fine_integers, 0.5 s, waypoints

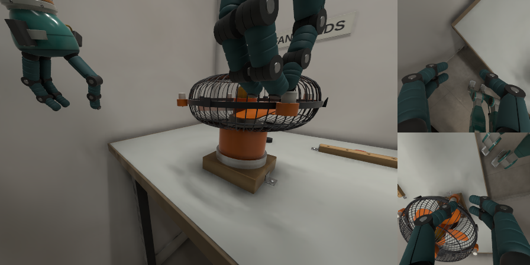R 336 -12 181, 14 -11 -98, -70 69 -18, 21, tips 0 -20 146, 12 18 147, -12 17 146. L 403 358 149, 26 10 -96, 27 -96 -2, 58, tips 0 38 146, 12 -37 147, -12 -37 146. Base. Head 15 16. Camera 187 25 164, 93 25 -27, 26 -97 0
33575,-1166,18085,-11780,28085,-2427,2093,0,-2032,14646,1151,1801,14654,-1152,1742,14635,40326,35835,14922,-30243,-4168,-4196,5838,0,3849,14563,1152,-3702,14677,-1151,-3696,14628,0,0,0,2624,2779

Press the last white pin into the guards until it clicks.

33794,-1210,17985,-11780,28085,-2427,2437,0,-2162,14705,1152,1788,14659,-1152,1844,14664,40543,35791,14822,-30225,-4183,-4158,5858,0,3846,14569,1151,-3707,14725,-1151,-3731,14632,2,-11,0,2621,2779
